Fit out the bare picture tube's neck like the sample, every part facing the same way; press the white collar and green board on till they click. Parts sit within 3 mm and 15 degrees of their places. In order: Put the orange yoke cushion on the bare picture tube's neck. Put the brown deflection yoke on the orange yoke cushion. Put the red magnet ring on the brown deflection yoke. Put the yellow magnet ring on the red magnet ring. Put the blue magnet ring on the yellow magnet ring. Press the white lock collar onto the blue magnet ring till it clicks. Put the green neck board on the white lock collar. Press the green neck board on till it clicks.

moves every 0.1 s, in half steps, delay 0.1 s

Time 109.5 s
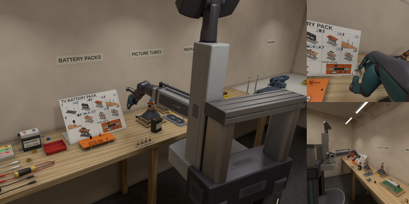C521 R462649616461592493482500598007t518527605i518566605m507532569r492529564l483531557e510607578

R574478586500508500500
R574478586502508499500
R574480586501508497500
R574482586499508498500
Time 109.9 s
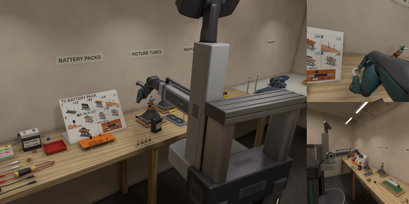C521 R478645634461592495487500599007t518527605i518566605m507532569r492529564l483531557e521603591

R574486586500508500500
R574490586502508499500
R573498584502508499500
R570504581500508500500
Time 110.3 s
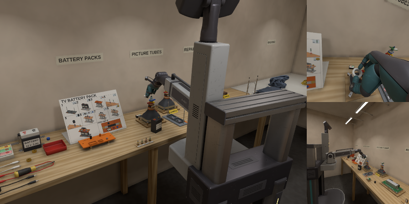C521 R493642652461592497492500600007t518527605i518566605m507532569r492529564l483531557e531601606

R563510573500508500500
R552514562502506499500
R539514543502504499500
R525510527
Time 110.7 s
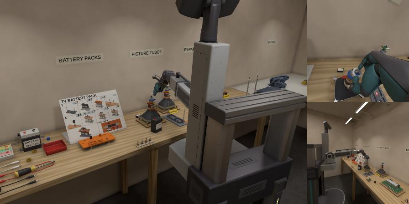C521 R505644666461592498497500600007t518527605i518566605m507532569r492529564l483531557e539603616

R512506515
hold
hold
R500500500500502500500t499508497
